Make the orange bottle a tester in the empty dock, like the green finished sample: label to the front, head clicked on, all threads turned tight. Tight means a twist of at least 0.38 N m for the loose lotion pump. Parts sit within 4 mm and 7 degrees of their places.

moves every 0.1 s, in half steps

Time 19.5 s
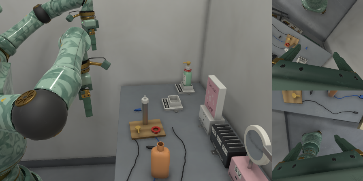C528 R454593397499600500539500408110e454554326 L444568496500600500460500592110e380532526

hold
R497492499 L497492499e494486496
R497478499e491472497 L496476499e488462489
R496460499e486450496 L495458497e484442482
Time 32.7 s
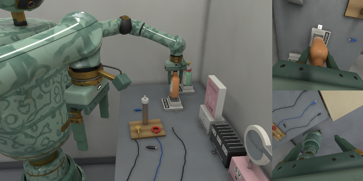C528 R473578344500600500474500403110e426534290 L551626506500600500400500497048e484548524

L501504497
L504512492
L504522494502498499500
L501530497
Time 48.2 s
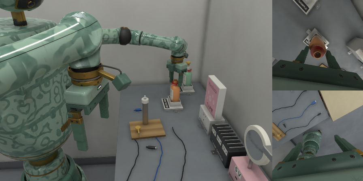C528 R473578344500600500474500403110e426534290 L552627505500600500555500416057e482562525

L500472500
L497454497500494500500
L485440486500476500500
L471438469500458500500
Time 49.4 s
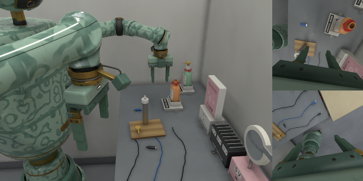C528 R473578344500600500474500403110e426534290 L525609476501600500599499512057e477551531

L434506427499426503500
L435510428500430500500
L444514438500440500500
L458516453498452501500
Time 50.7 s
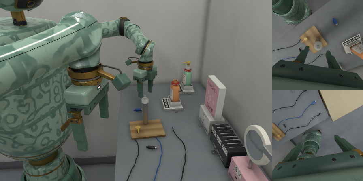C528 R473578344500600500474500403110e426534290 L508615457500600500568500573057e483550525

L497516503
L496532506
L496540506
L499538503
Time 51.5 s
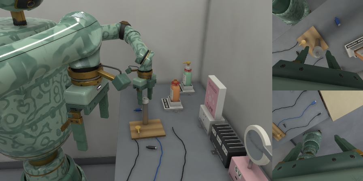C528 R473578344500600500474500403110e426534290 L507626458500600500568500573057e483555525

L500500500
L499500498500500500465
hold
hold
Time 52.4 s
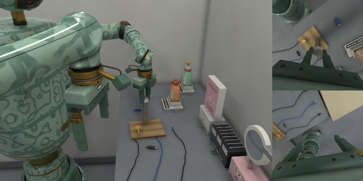C528 R473578344500600500474500403110e426534290 L507624458500600500567500574031e483555525

L500450500500484500500
L500434500502472499500
L500414500502452499500
L500398500500436500500e494436500
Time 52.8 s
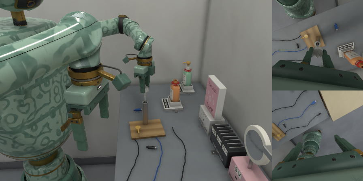C528 R473578344500600500474500403110e426534290 L507608458501600500544500590031e482548526

L499392498500428500500
L503394501500426500500
L519408521501428502500
L539426542501428502500
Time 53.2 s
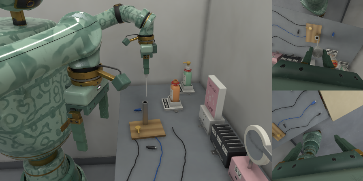C528 R473578344500600501474500403110e426534290 L509589460501600500498500600031e479534526

L556452562500426500500
L566472573502426499500
L571482578502428499500
L572488580501428497500
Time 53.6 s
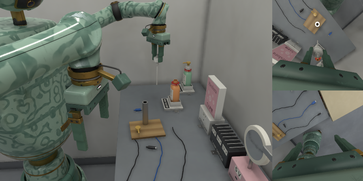C528 R473578344500600500474500403110e426534290 L524581477500600500440500580031e475532529

L572494582501428497500
L572500582502428499500
L572504582502428499500
L571508578503430497500
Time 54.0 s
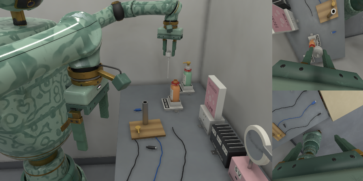C528 R473578344500600500474500403110e426534290 L540581494499600499407499536031e476531528

L562510568503438497500
L549512556503450497500
L534516540501464497500
L522516522501476497500
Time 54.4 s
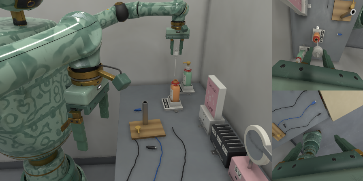C528 R473578344500600500474500403110e426534290 L550584504500600500400500503031e480532524

L510512511502486499500
L504506505502492499500
hold
hold
hold
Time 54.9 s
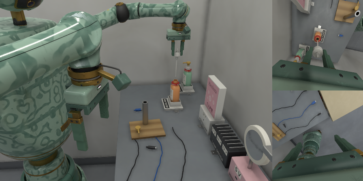C528 R473578344500600500474500403110e426534290 L551585505500600501400500497031e481533523

L502510499
L504522499498500501500
L502532499
L500542500
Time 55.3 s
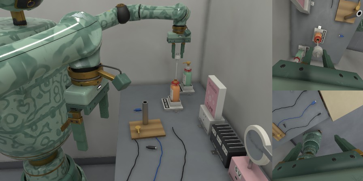C528 R473578344500600500474500403110e426534290 L552589505500600500400500497031e482535523

L498556501
L497566503
L497568505
L499564504
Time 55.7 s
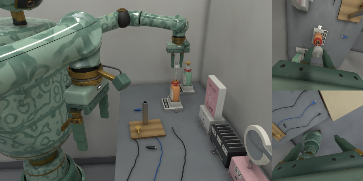C528 R473578344500600500474500403110e426534290 L552603506500600500400500497031e482541524

L499548503
L498532501
L500520500
L500510500
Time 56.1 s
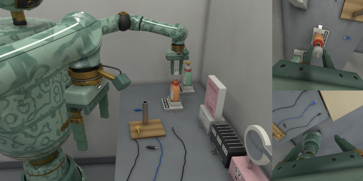C528 R473578344500600500474500403110e426534290 L552612506500600500400500497031e483544524

L499504498e501494497
hold
L498498501
hold
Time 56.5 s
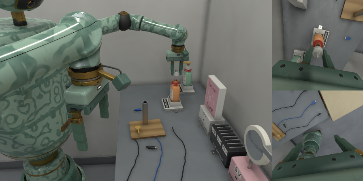C528 R473578344500600500474500403110e426534290 L552612506500600500400500497031e483543524

hold
hold
hold
L499504498
L497508497498500501500
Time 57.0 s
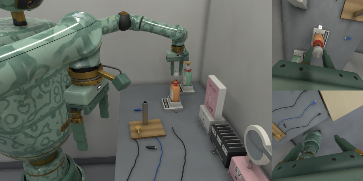C528 R473578344500600500474500403110e426534290 L552613506500600500400500497031e483544524

L497510497
L497510499497500499500
L498510501494500500500
L498510501492500501500
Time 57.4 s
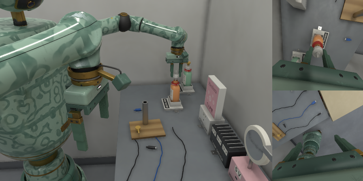C528 R473578344500600500474500403110e426534290 L551616505500600496400499497031e483545524

L501510502491500499500
L501508502491500499500
L499508503489500499500
L499508503489500499500
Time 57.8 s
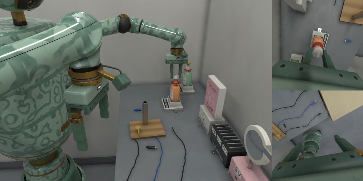C528 R473578344500600500474500403110e426534290 L552618506500599489400500497031e482547525

L499510503487500498500
L498510501489500499500
L498508501
L499504498
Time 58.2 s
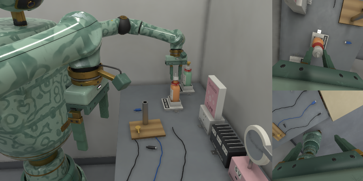C528 R473578344500600500474500403110e426534290 L552620506500599483400500497031e481549526

L499502492
L499502492504500501500
L499502496511500501500
L499502498517500501500
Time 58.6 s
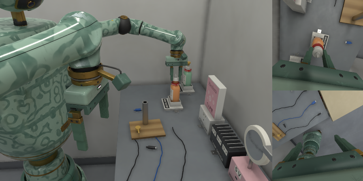C528 R473578344500600500474500403110e426534290 L552621505500599488400500497031e482549525

L500504500521500500500
L499504503519500500500
L499504503511500501500
L499504503504500501500
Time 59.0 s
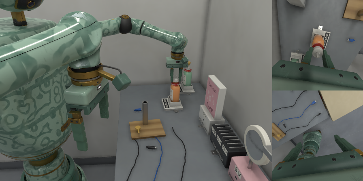C528 R473578344500600500474500403110e426534290 L552622505500600499400500497031e484547523

L499504503
L498504501
L500506500
L500506500
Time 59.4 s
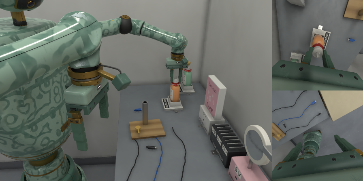C528 R473578344500600500474500403110e426534290 L552623505500600500400500497032e484548523

L500498500
hold
hold
hold
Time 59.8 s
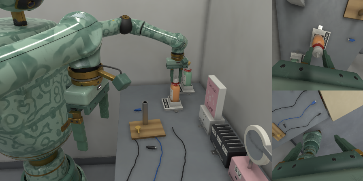C528 R473578344500600500474500403110e426534290 L552623505499600500400499497031e484548523

hold
hold
hold
hold
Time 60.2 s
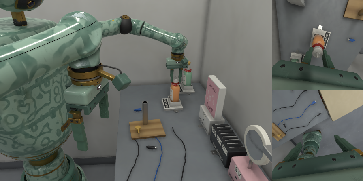C528 R473578344500600500474500403110e426534290 L552623505499600500400499497031e484548523

hold
hold
L500498500502528499500
L500500500502558499500
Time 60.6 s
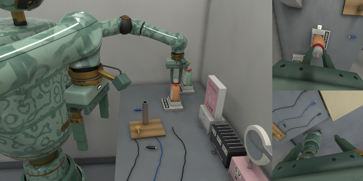C528 R473578344500600500474500403110e426534290 L552623505500600500401500512031e484548523

L498500501500582500500
L498500501498598501500
L500500500498604501500
L500500500500606500500
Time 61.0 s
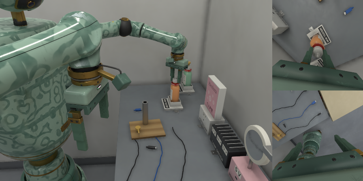C528 R473578344500600500474500403110e426534290 L552623505500600500434500575031e483551524

L499500498500608500500e502502499
L500500500500608500500
L500500500500606500500
L500500500500606500500
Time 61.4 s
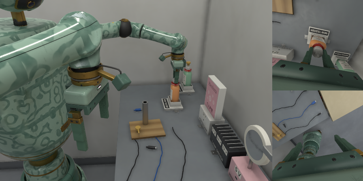C528 R473578344500600500474500403110e426534290 L552623505500600500509500600031e483552524

L500500500500608500500
L500500500500608500500
L500500500500606500500
L500500500500606500500
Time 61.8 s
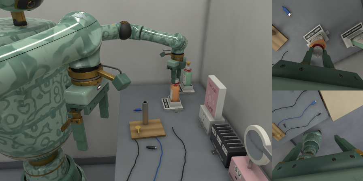C528 R473578344500600500474500403110e426534290 L552623505500600500579500562031e483555525

L500500500500608500500e500504500
L500500500500608500500
L500500500500606500500
L498500501500606500500
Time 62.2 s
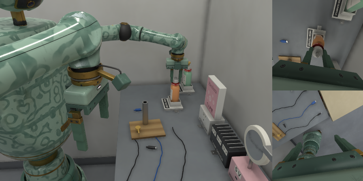C528 R473578344500600500474500403110e426534290 L552623505500600500599500485031e483557525

L500500500500608500500
L500500500500608500500
L500500500500606500500
L500500500500606500500e502502499
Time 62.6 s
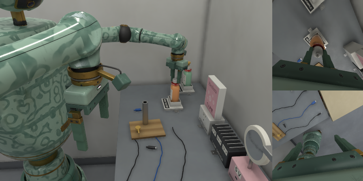C528 R473578344500600500474500403110e426534290 L552623505500600500557500418031e482560525

L500500500500608500500
L500500500500606500500
L500500500500600500500
L500500500500592500500
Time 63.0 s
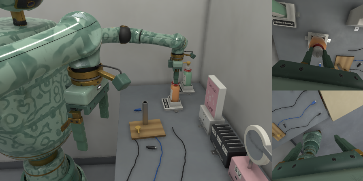C528 R473578344500600500474500403110e426534290 L552623505500600500483500401031e482561525

L500500500500574500500
L500500500500552500500
L500500500500528500500
hold
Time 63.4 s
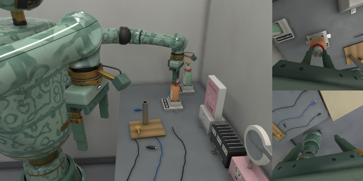C528 R473578344500600500474500403110e426534290 L552623505500600500452500412031e482562525

hold
L498500501500500500513
hold
hold
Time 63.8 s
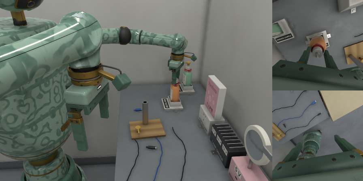C528 R473578344500600500474500403110e426534290 L552623505500600500452500412044e482562525

L500498500
L500498500500494500500
L500498500500474500500
L500498500499448498500
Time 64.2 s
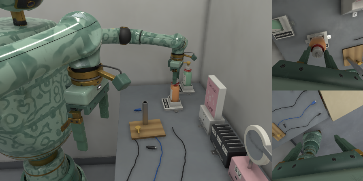C528 R473578344500600500474500403110e426534290 L552623505500600500465500406044e482562525

L498498501501422497500e499488504
L498500501502404499500
L500500500500398500500
L500500500500396500500
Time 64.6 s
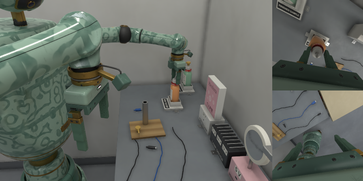C528 R473578344500600500474500403110e426534290 L552623505500600500535500406044e482560525

L498498501501396497500
L497498499501396497500e501486502
L498498501500396500500
L500498500500396500500
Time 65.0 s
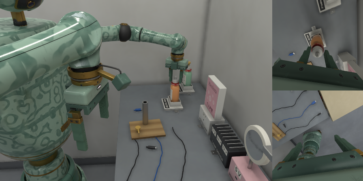C528 R473578344500600500474500403110e426534290 L552623505500600500591500459044e482558525

L500500500500396500500
L500498500499396498500
L498498501502396499500
L498500501502396499500e503486497
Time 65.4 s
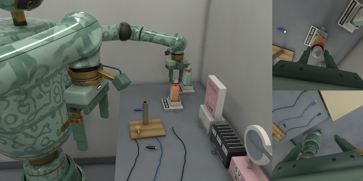C528 R473578344500600500474500403110e426534290 L552623505500600501593500536044e483557525

L499500498500396500500
L500498500499396498500
L498498501499396498500
L498498501500396500500
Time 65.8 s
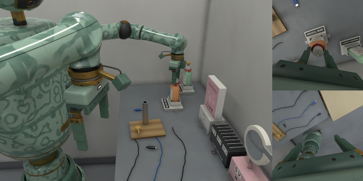C528 R473578344500600500474500403110e426534290 L552623505500600500540500592044e483555525

L498498501500396500500e505484496
L500498500502396499500
L500498500502396499500
L500500500499396498500
